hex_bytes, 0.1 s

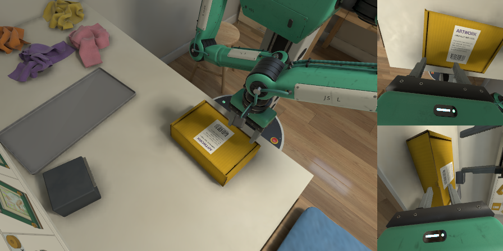R 196 616 470, -64 45 -62, -33 -89 -30, 40. L 184 566 367, -1 100 0, -69 0 72, 70. Base. Camera 710, 4 83 55, 100 -5 0

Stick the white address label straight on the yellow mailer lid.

8048807C8839804804A328606BB7BE80E8038055D1800800800
